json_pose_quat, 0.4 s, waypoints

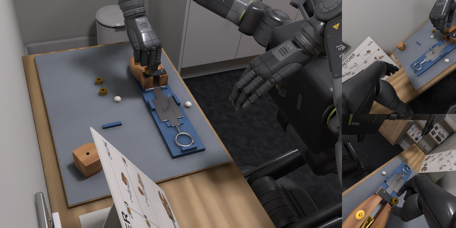R 480 -173 104, 0 -1 -100, -27 96 -1, 13, tips 15 27 124, 15 67 125, 6 43 74, -10 40 66, -22 39 60. L 310 105 208, 0 0 -100, -100 0 0, 96, tips 15 12 123, 21 -106 124, 4 -106 125, -13 -107 122, -28 -104 102. Camera 715 605 718, -27 -66 -70, -95 30 9
{"right": {"position": [0.480, -0.173, 0.104], "rotation": [0.001, 0.136, -0.991, 0.005], "gripper": 0.013, "thumb": [0.015, 0.027, 0.124], "index": [0.015, 0.067, 0.125], "middle": [0.006, 0.043, 0.074], "ring": [-0.010, 0.040, 0.066], "little": [-0.022, 0.039, 0.060]}, "left": {"position": [0.310, 0.105, 0.208], "rotation": [0.000, -0.708, 0.706, 0.000], "gripper": 0.096, "thumb": [0.015, 0.012, 0.123], "index": [0.021, -0.106, 0.124], "middle": [0.004, -0.106, 0.125], "ring": [-0.013, -0.107, 0.122], "little": [-0.028, -0.104, 0.102]}}

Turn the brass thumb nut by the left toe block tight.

{"right": {"position": [0.480, -0.172, 0.099], "rotation": [-0.001, 0.524, -0.852, 0.007], "ring": [-0.010, 0.040, 0.065], "little": [-0.022, 0.039, 0.059]}, "left": {"position": [0.310, 0.106, 0.208]}}
